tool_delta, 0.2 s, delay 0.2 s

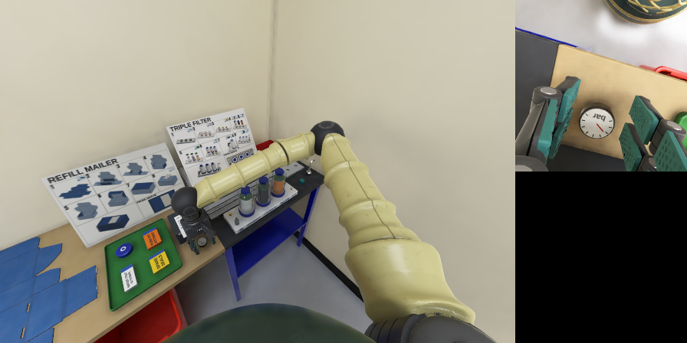R -207 616 338, 0 100 0, -79 0 -61, 52. Base. Head -16 39. Camera 1465, 0 63 78, 100 0 0

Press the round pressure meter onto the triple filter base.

R500500517500500500500
